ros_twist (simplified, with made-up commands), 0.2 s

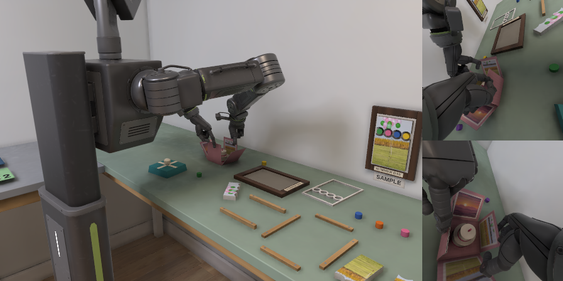R 561 -21 69, -4 -6 -100, 70 71 -7, 28, tips 13 11 90, 13 68 92, 5 36 62, -8 34 56, -18 33 51. L 455 58 82, -9 10 -99, -64 76 14, 0, tips 28 -66 79, 24 -94 102, 4 -34 54, -8 -31 50, -19 -32 46. Base. Camera -453 -875 480, 69 67 -28, 69 -72 -2

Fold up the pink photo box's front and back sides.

right_twist: {linear: {x: -0.060, y: 0.006, z: -0.027}, angular: {x: 0.00, y: 0.00, z: 0.00}}
right_gripper: {position: 0.028}
right_thumb: {thumb_x: 0.000, thumb_y: 0.000, thumb_z: 0.000}
right_index: {index_x: 0.000, index_y: 0.000, index_z: 0.000}
right_middle: {middle_x: 0.000, middle_y: 0.000, middle_z: 0.000}
right_ring: {ring_x: 0.000, ring_y: 0.000, ring_z: 0.000}
right_little: {little_x: 0.000, little_y: 0.000, little_z: 0.000}
left_twist: {linear: {x: 0.060, y: -0.005, z: -0.025}, angular: {x: 0.00, y: 0.00, z: 0.00}}
left_gripper: {position: 0.000}
left_thumb: {thumb_x: 0.000, thumb_y: 0.000, thumb_z: 0.000}
left_index: {index_x: 0.000, index_y: 0.000, index_z: 0.000}
left_middle: {middle_x: 0.000, middle_y: 0.000, middle_z: 0.000}
left_ring: {ring_x: 0.000, ring_y: 0.000, ring_z: 0.000}
left_little: {little_x: 0.000, little_y: 0.000, little_z: 0.000}
cmd_vel: {linear: {x: 0.000, y: 0.000}, angular: {z: 0.00}}
